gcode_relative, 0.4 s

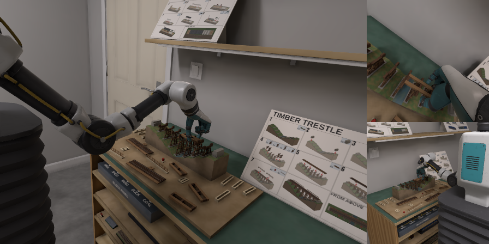R 630 -272 126, 1 3 -100, 99 -10 1, 23, tips 15 20 124, 15 74 125, 6 43 74, -10 40 65, -22 40 58. Base. Camera -37 -742 462, 74 59 -32, 65 -76 9

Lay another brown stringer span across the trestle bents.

G91 G1 X-26.0 Y-23.6 Z26.1 A-0.1 B0.2 C-3.5 S25.9
M100 (thumb) 0.4 -2.8 -0.1
M100 (index) 0.0 2.0 0.0
M100 (ring) 0.1 0.2 1.1
M100 (little) 0.4 -0.5 1.0
